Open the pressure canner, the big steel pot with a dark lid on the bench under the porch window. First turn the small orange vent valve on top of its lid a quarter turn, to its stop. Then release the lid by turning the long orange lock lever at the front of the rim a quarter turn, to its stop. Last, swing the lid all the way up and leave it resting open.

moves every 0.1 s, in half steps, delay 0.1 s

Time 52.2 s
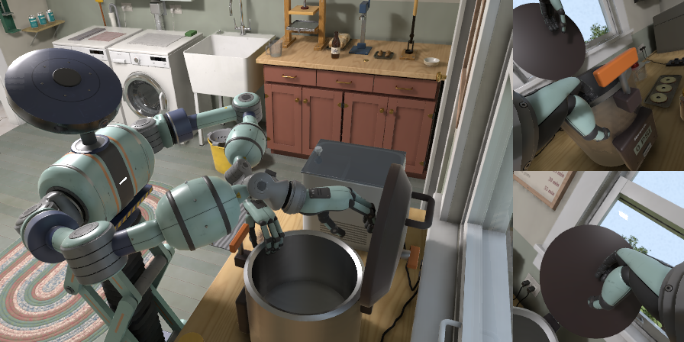C534 R537647419551586497586449498041t515519624i521575626m504575625r487583622e410631393 L490704467505593463439532573047t515486624i521425625m504424625r488420622e476656586

R400498502r501493500e451502458 L498460501i500504499m500497500
R389496485r501492500e440504453 L491436511i500501500m500497501
R390498472e435512452 L485418524i500498500m500497500
R405498465e442516459 L482418541i500495501
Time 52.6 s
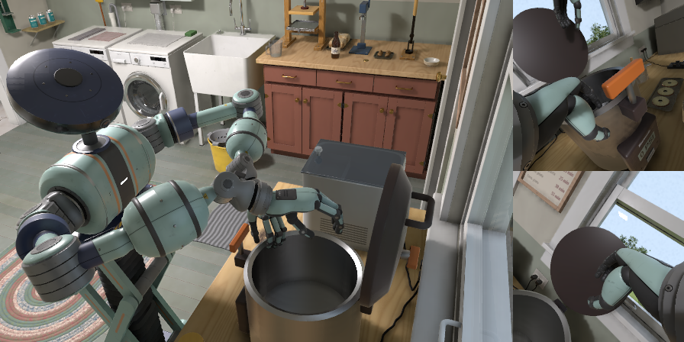C534 R520647418551586497586449499041t515519624i521575626m504575625r487578622e397630383 L490697467505593463439532573046t515486624i521429624m504421625r488419622e475652587

R422500463e450518468 L480430557i500492501m500499500
R441502469e465516480 L476444569i500493500
R457502476 L473456578500500500500i500496500
R474498486 L474468570i500498500
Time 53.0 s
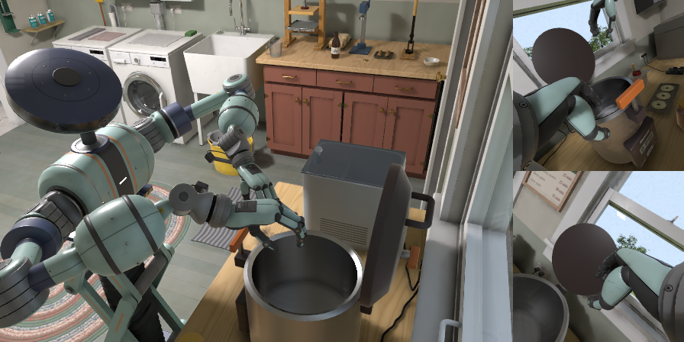C534 R503647410550586497586449499041t515519624i521575626m504575625r487576622e382633375 L486681479505593463439532572051t515486624i521422625m504419625r488419622e468643599

R486496497500500500500 L479478555
L486490533
hold
hold
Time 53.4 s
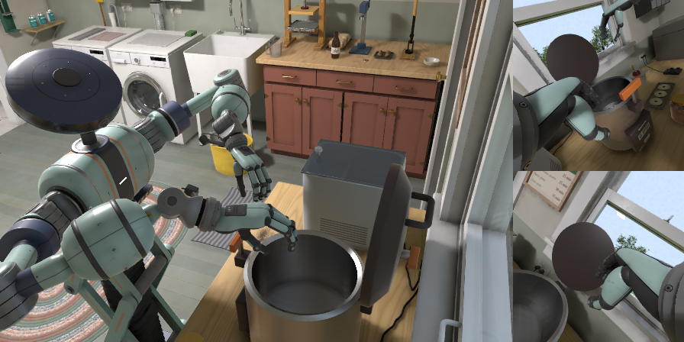C534 R499646408550586497586450499041t515519624i521575626m504575625r487576622e379634373 L482676492505593463439532572052t515486624i521420625m504419625r488419622e460644611

L497500499
hold
R495498503
hold
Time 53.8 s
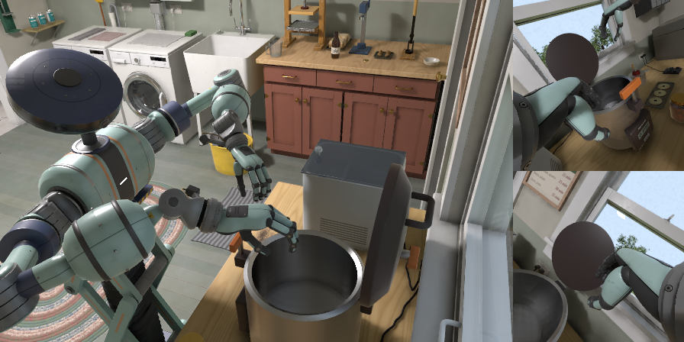C534 R500647408550586497586450499041t515519624i521575626m504575625r487576622e379634373 L482677491505593463439532573052t515486624i521420625m504419625r488419622e460644611

hold
hold
hold
hold
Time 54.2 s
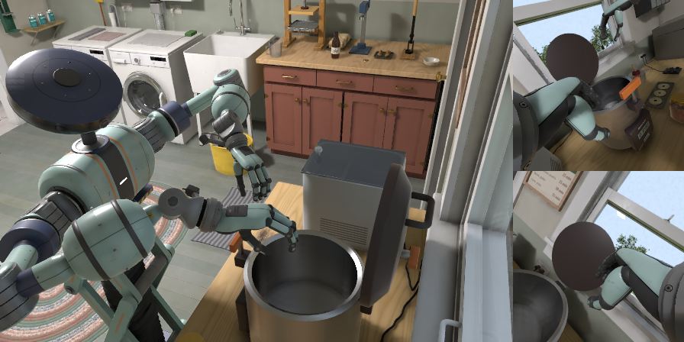C534 R500647408550586497586450499041t515519624i521575626m504575625r487576622e379634373 L482677491505593463439532573052t515486624i521420625m504419625r488419622e460644611

hold
hold
hold
hold
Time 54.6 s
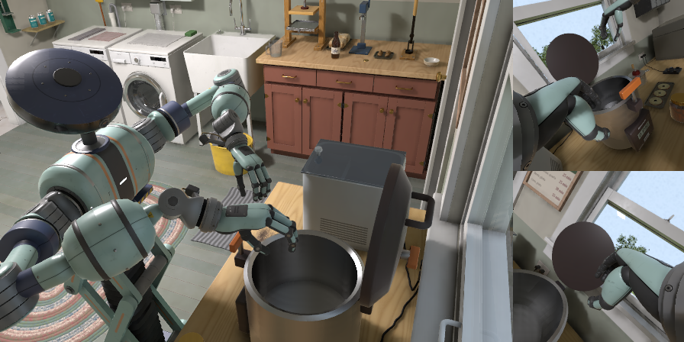C534 R500647408550586497586450499041t515519624i521575626m504575625r487576622e379634373 L482677492505593463439532573052t515486624i521420625m504419625r488419622e460644611

hold
hold
hold
hold
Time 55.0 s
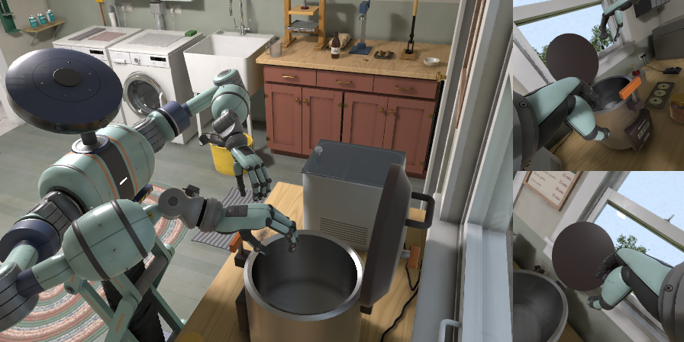C534 R500647408550586497586450499041t515519624i521575626m504575625r487576622e379634373 L482677491505593463439532573052t515486624i521420625m504419625r488419622e460644611

done
